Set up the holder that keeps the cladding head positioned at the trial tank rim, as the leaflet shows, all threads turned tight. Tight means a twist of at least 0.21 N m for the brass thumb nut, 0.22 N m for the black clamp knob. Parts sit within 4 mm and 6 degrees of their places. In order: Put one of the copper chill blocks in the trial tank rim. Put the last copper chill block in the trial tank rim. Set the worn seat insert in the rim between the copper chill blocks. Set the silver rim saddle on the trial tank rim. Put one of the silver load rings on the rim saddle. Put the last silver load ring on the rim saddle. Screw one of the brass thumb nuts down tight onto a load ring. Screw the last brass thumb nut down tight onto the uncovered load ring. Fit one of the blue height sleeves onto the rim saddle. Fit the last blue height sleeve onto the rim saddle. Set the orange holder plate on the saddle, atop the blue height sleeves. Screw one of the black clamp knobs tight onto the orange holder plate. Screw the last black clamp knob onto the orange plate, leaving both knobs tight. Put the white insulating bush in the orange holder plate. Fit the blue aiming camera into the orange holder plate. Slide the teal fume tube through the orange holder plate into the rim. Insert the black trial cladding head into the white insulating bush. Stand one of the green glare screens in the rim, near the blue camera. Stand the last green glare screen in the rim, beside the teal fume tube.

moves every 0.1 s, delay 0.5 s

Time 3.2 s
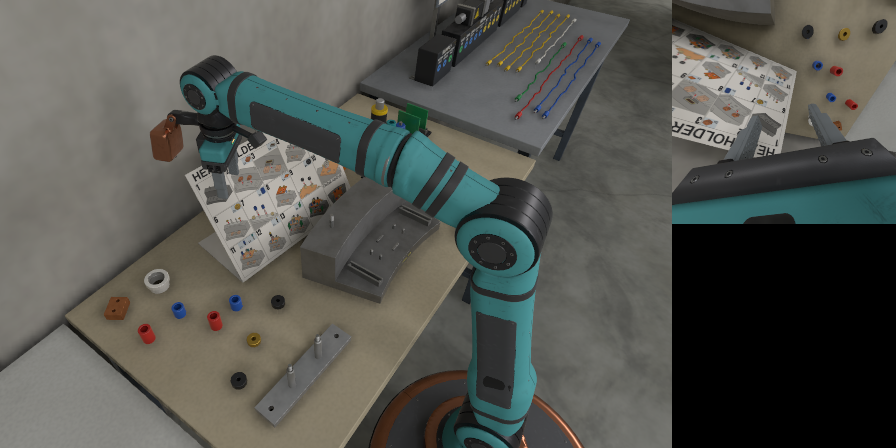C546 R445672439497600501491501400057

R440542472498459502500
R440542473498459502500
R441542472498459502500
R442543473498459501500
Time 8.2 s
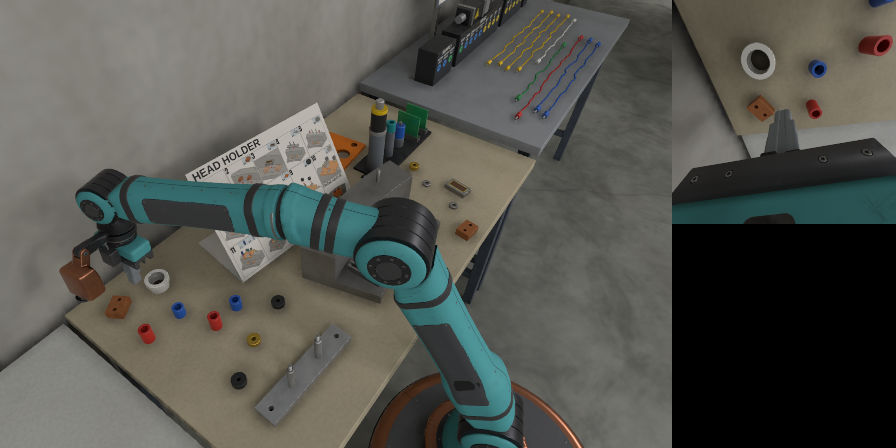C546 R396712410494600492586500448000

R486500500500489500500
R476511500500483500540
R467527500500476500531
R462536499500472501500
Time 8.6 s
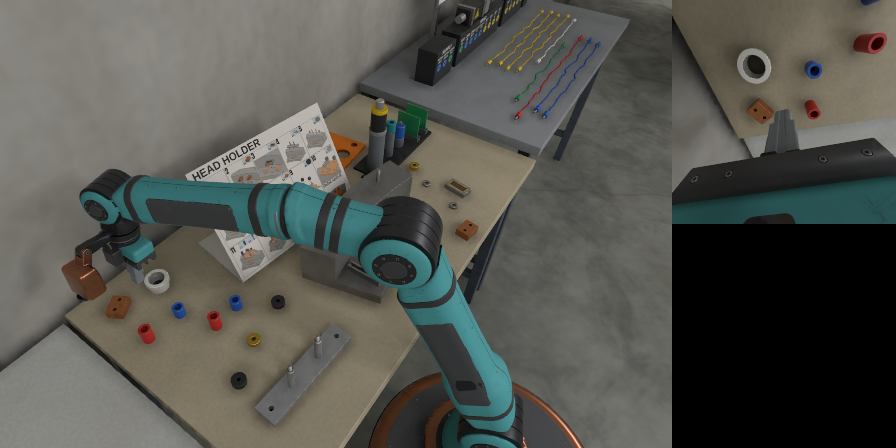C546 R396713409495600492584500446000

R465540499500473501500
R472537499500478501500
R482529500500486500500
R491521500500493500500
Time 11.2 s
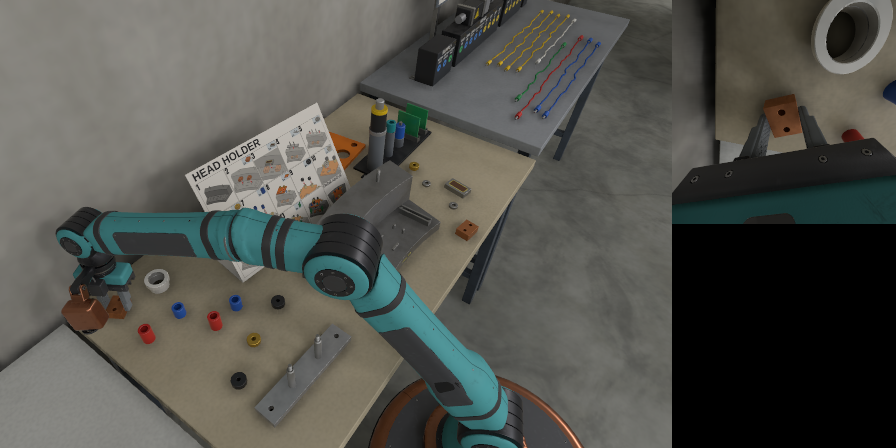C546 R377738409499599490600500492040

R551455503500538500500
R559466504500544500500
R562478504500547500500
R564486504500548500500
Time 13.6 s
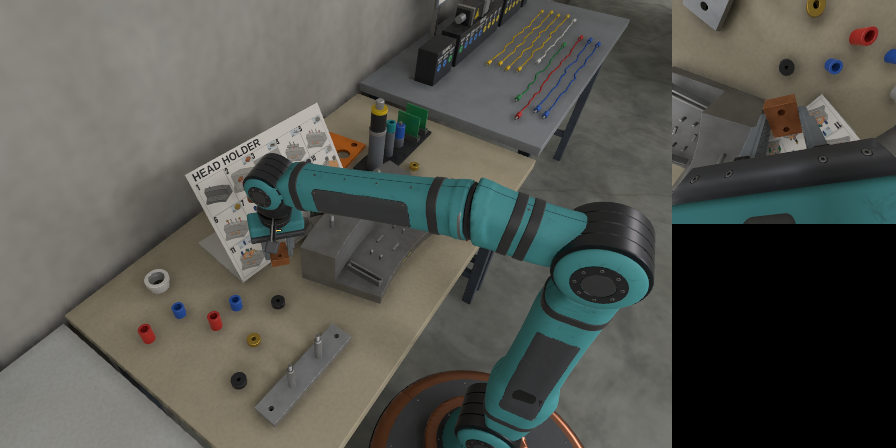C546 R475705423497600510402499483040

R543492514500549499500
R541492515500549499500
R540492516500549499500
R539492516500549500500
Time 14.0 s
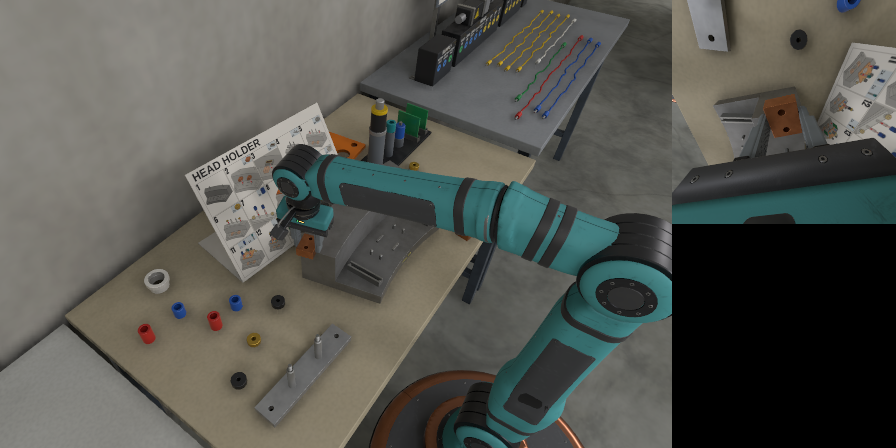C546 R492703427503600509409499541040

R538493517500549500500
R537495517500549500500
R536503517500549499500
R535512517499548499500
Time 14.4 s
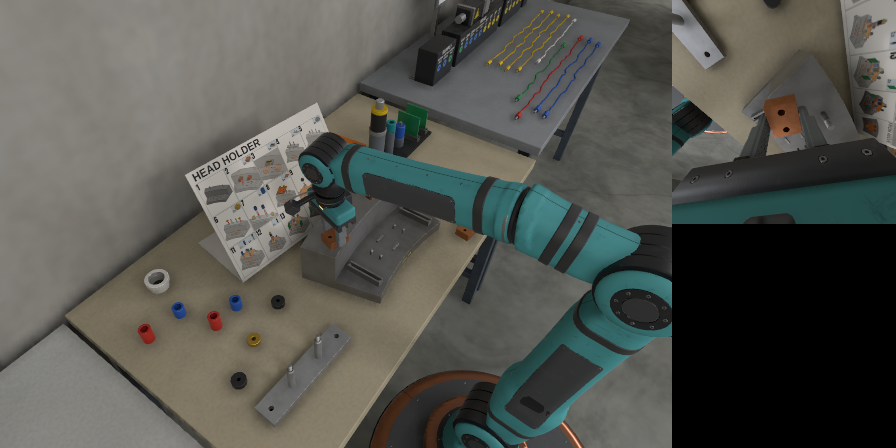C546 R506701432508600505447499585040

R531527515499543499500
R526539513500536500500
R517546509500525500500
R511546505500515500500
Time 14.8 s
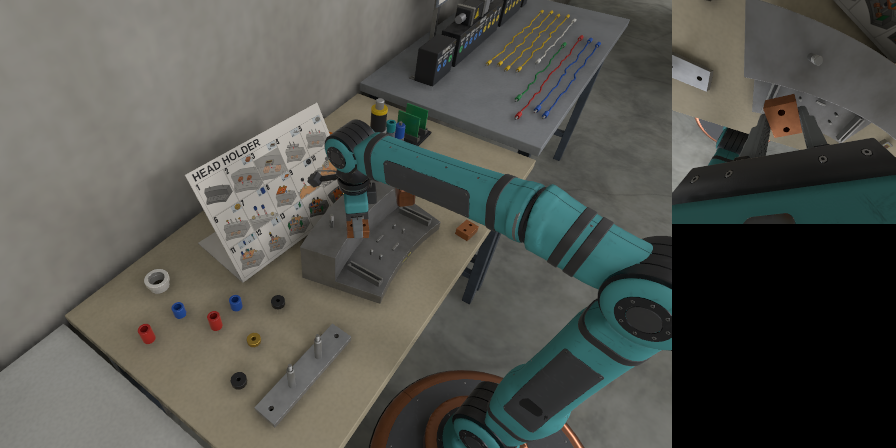C546 R519700438509600500503500600040

R505536502
R503524500
R501512499
hold
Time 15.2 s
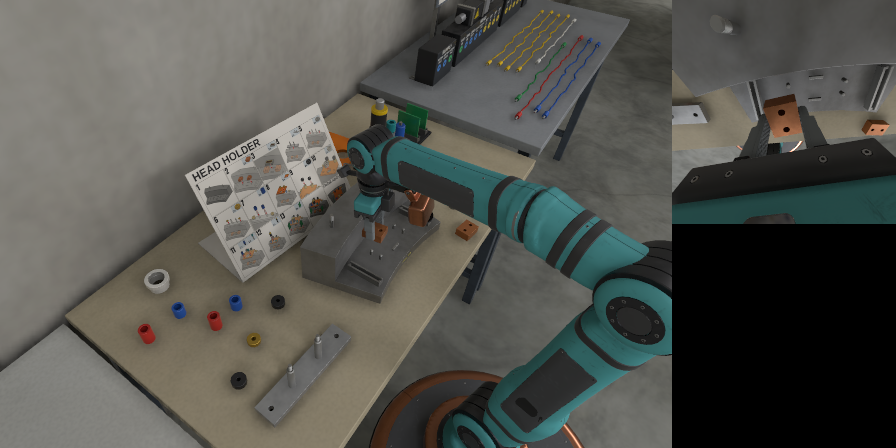C546 R529711443508600495551500586040

hold
hold
hold
R500498500500501500500
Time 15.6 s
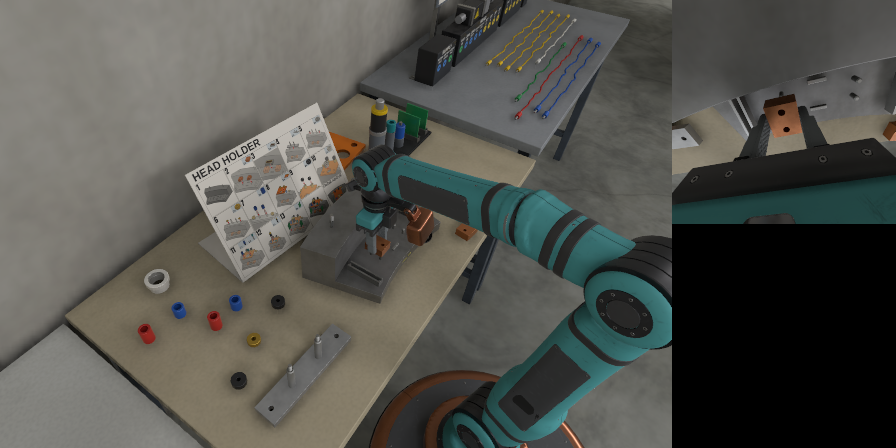C546 R531723444508600494558500581040

R500500500
R500503501501501499500
R499506501
R499507500
R500508499
R501508499
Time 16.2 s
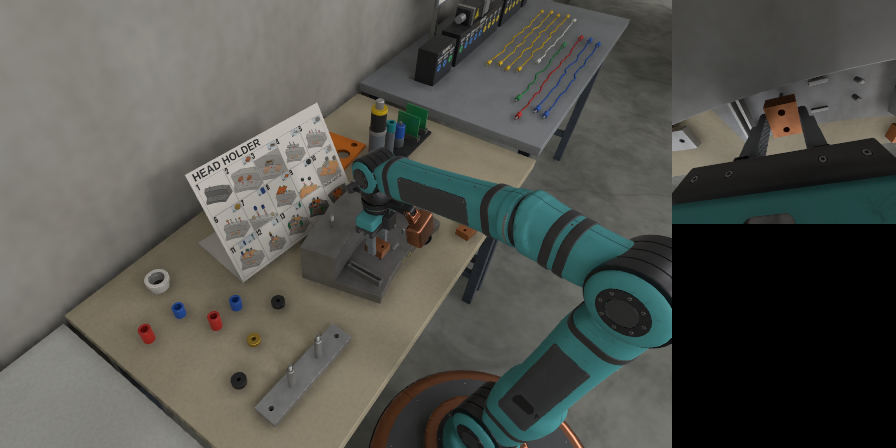C546 R531724444508600494559500581040

R500509499
R500509499
R500505499
hold
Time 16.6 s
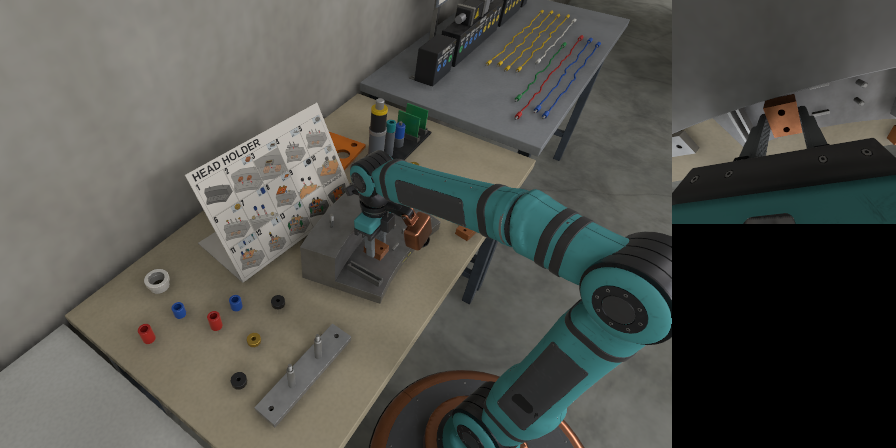C546 R531727445508600495559499581040

hold
hold
R500500499500500500510
hold
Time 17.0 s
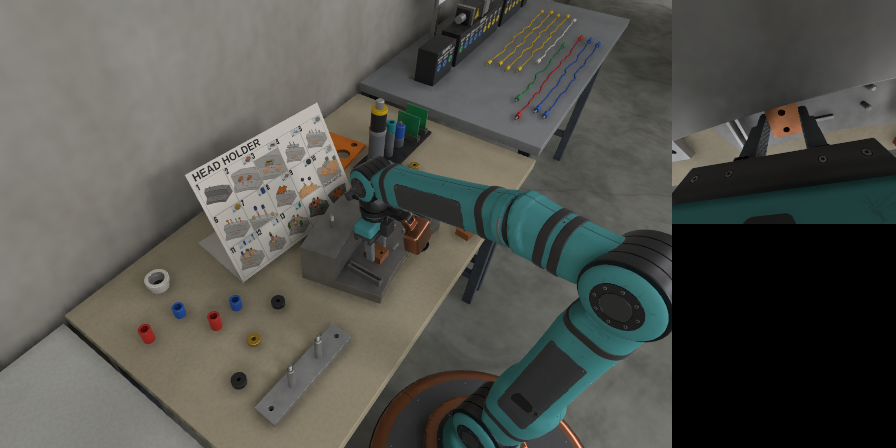C546 R531730445509599495559499581040

hold
hold
R501495500
R501488500
R504477501500498501500
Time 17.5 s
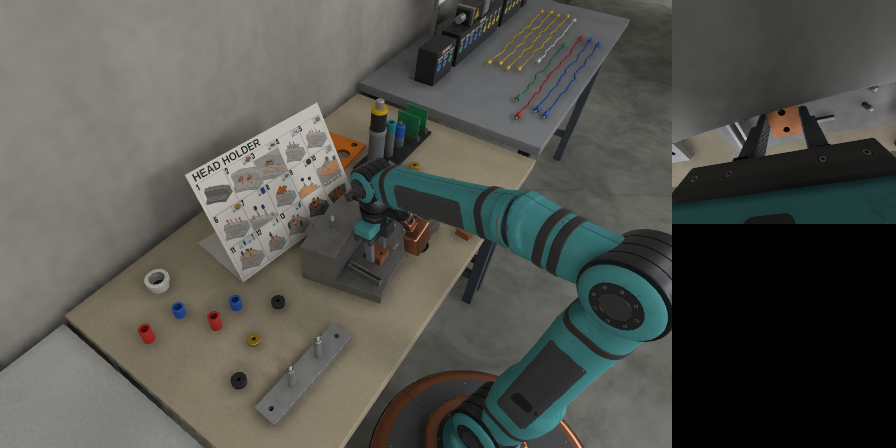C546 R531731445509599495559499581050

R510466503500495501500
R522461508501487501500
R536464515501478501500
R551475522501469502504
R563488527501461502500
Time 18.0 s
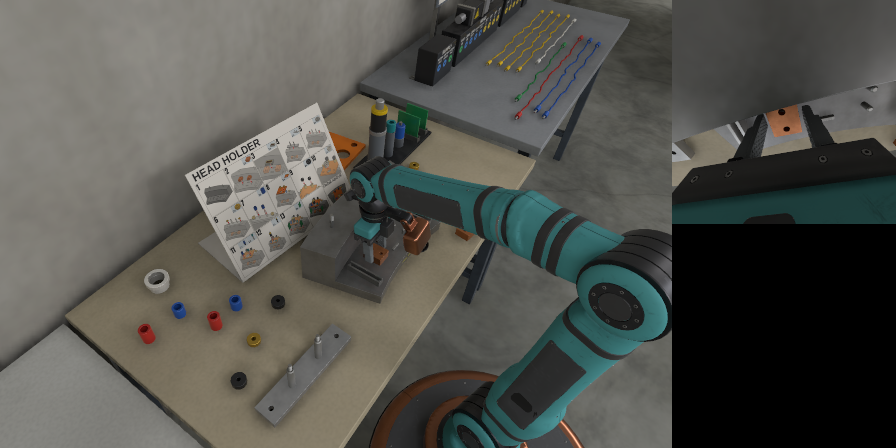C546 R531730445509599495559499581050

R570500529501457502505
R572507530501455502500
R573512530501455502500
R573514530500455502500
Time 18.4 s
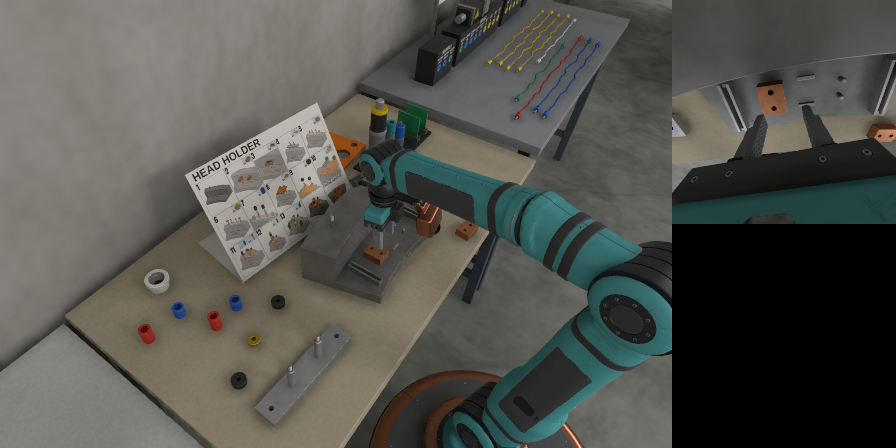C546 R537718447508600496548500588050

R570516528500457502500
R564519525500460501500
R555521521500466501500
R544524517500473500500
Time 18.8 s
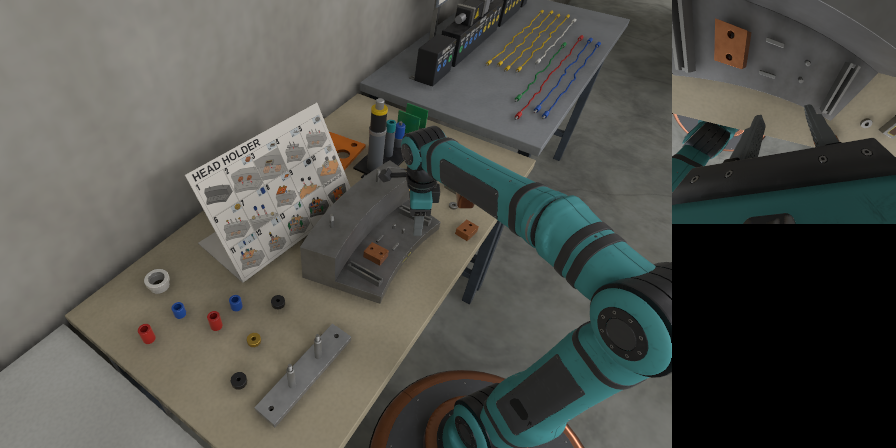C546 R559716457505600500501500600056

R531524512500482500500
R518521506500490500500
R508516502
R502508500501498499500
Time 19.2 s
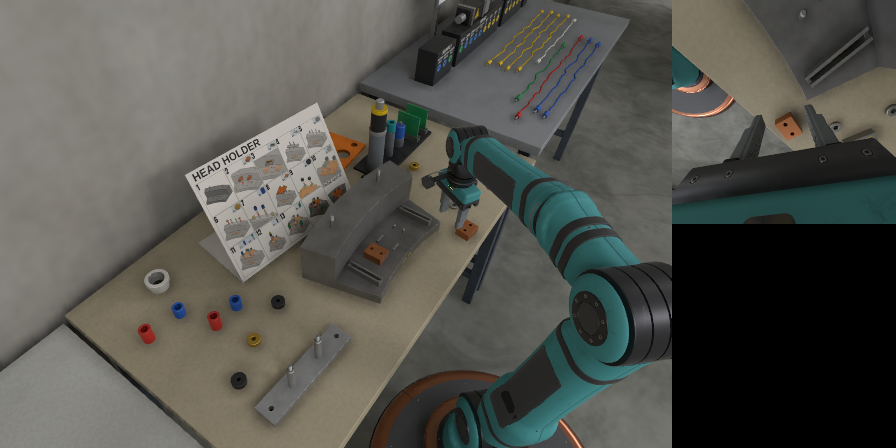C546 R583722467501600500451500587056

hold
hold
R500500499
hold
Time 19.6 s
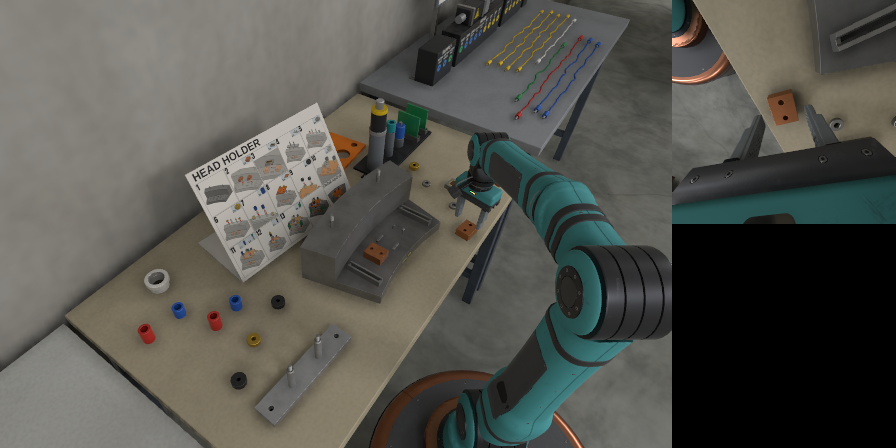C546 R595730472500600500431500572056

hold
hold
hold
hold
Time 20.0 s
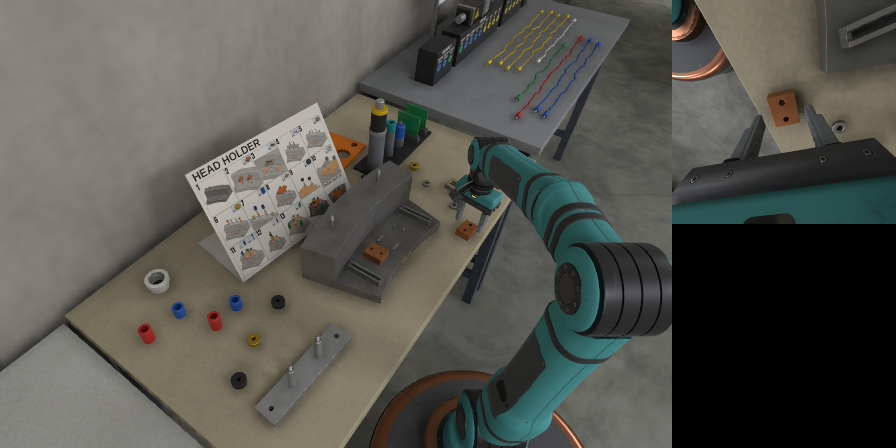C546 R596732472500600500429500571056

hold
R499500499
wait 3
R500502500500500501500
R500506500
R500511500
R500513499
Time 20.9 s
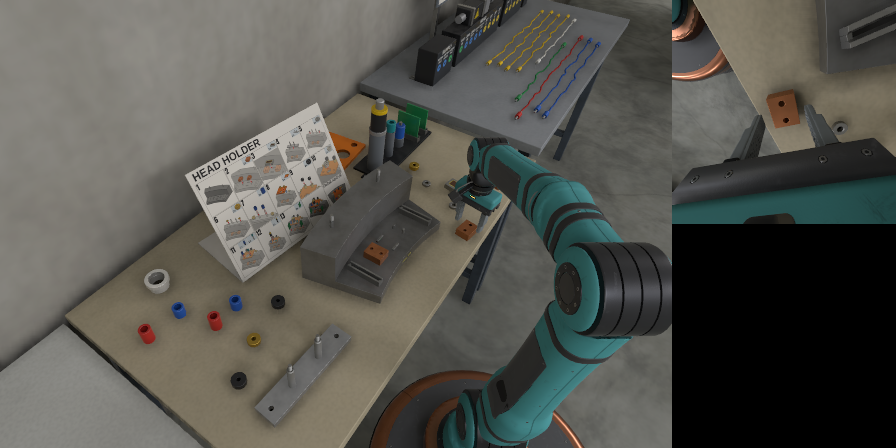C546 R595732472501600500429500571056

R500511499499500500500
R500508499
hold
R500502499500500500460
R500500499501500500460
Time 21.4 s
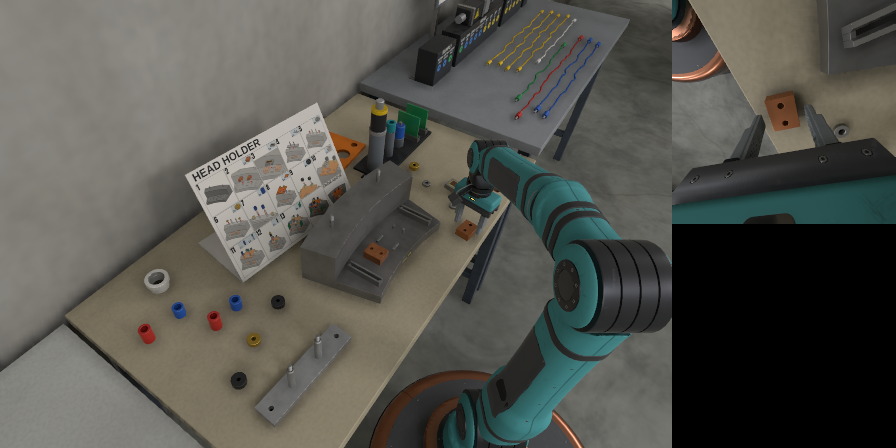C546 R595735472500600500429500571056

R500499499501500500460
R500499499500500500460
R500498499
R499491499
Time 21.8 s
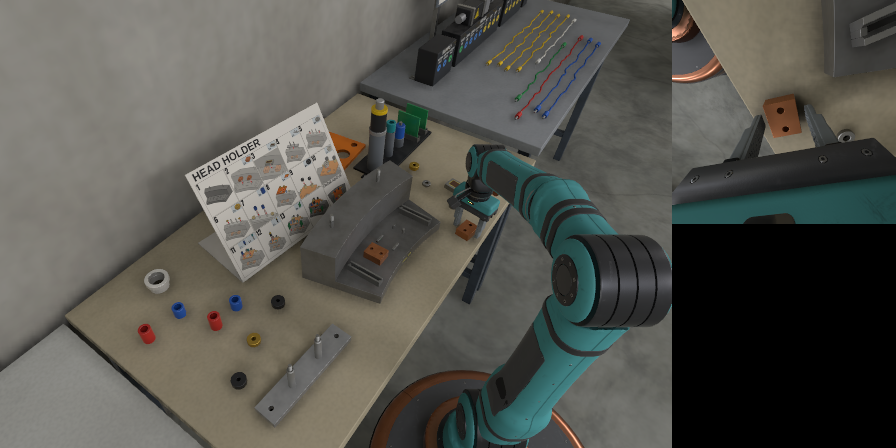C546 R595738472500600499429500571056

R498482499501501500500
R492469498501507500500
R483459497500514500500
R469457496500526500500
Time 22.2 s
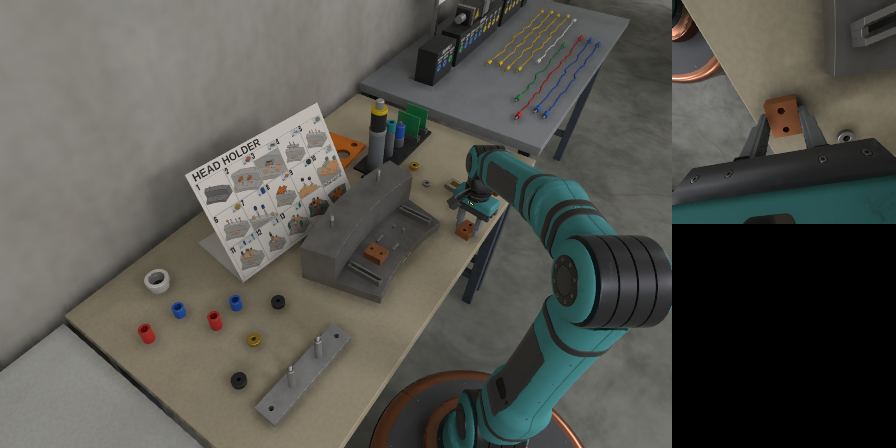C546 R595738472500600499429500571040

R456461495500536500500
R447471493500544500500
R442480493499548501500
R441489493499550501500
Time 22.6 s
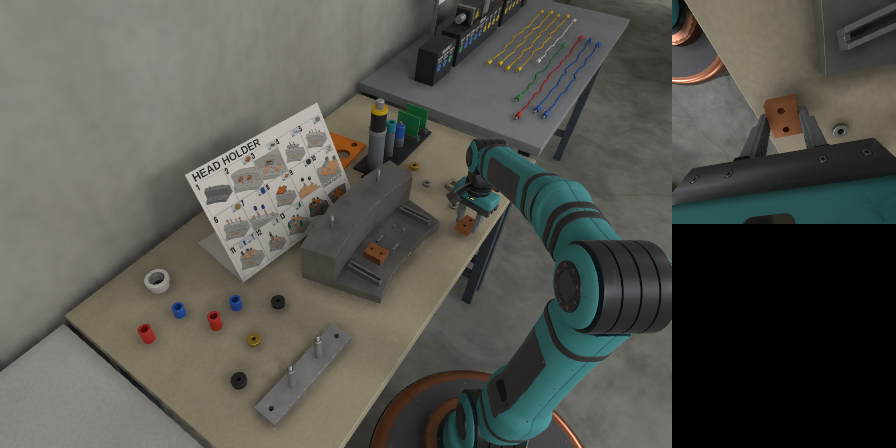C546 R594732472500600500433500574040

R441493493499550501500
R443497493500548500500
R447500493500544501500
R456505494500537501500
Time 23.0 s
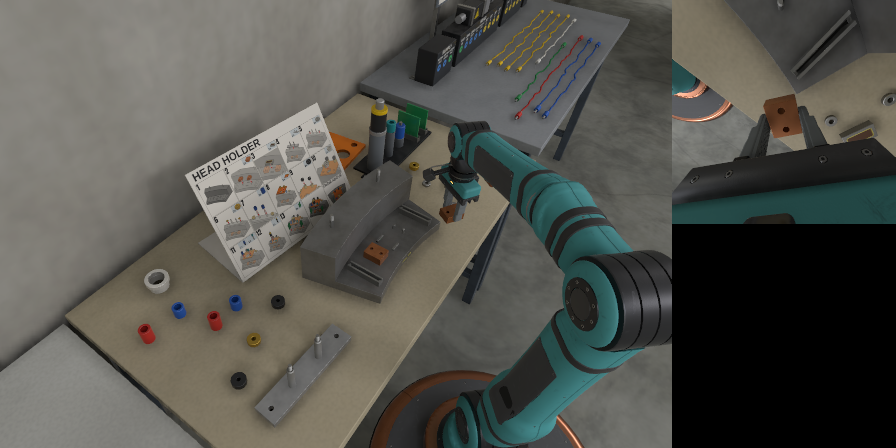C546 R579720471500600500470500595040

R466509495499529501500
R478512497499519501500
R488512498
R496508499500504500500
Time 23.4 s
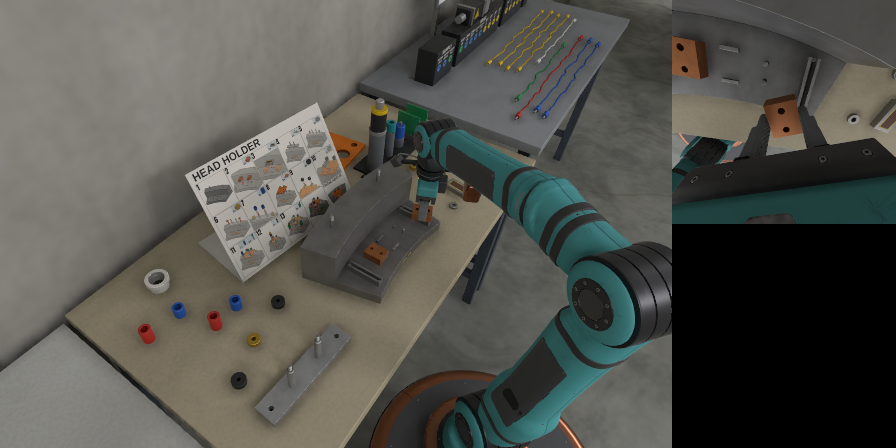C546 R559718469501600500528500596040

R499503499
hold
hold
hold
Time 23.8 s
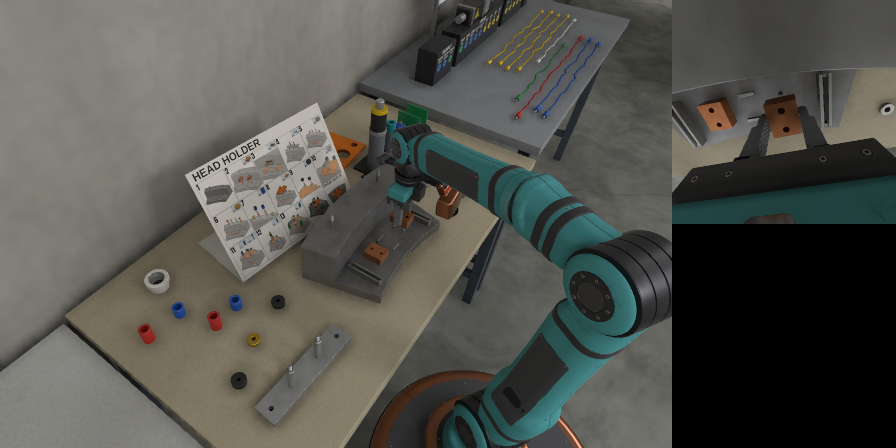C546 R548722467500600500557500582040

R500503500500500501500
R500507500501500501500
R500509500
R501508500
R501509499
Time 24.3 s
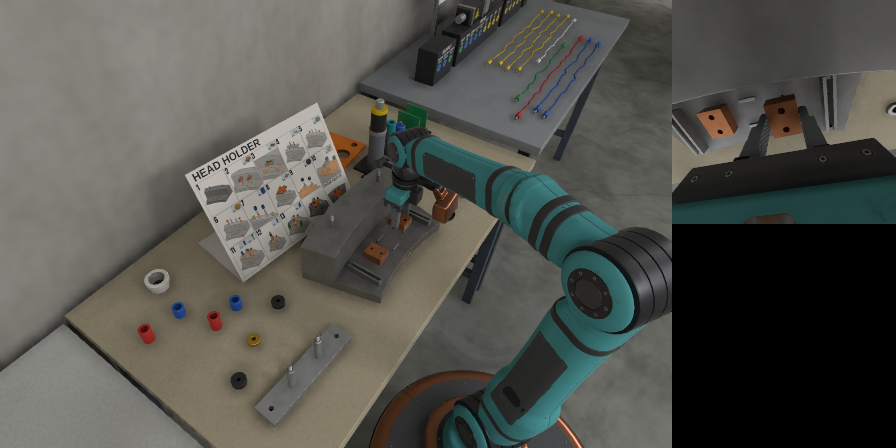C546 R547724467500600500559500581040

R501510500
R500510500
R500507500
R500504500
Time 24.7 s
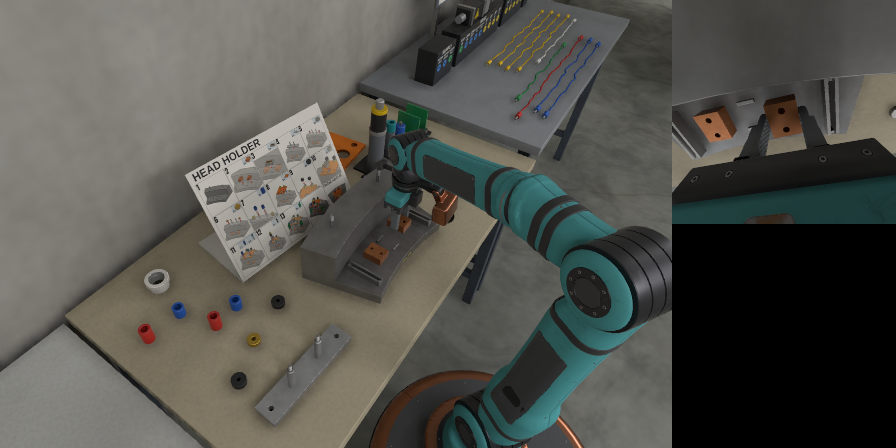C546 R547726467499600500559500581040

hold
hold
R500502500500500500510
hold
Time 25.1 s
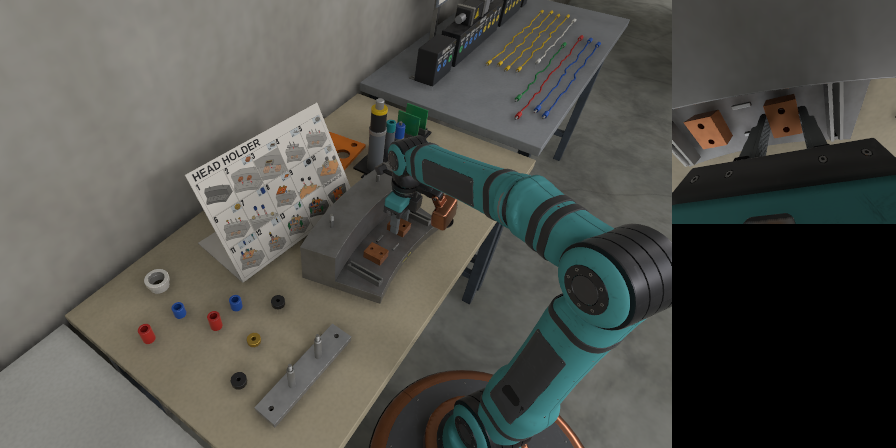C546 R547730467499600500559500581040

hold
hold
R501498499
R501493499
R502485500
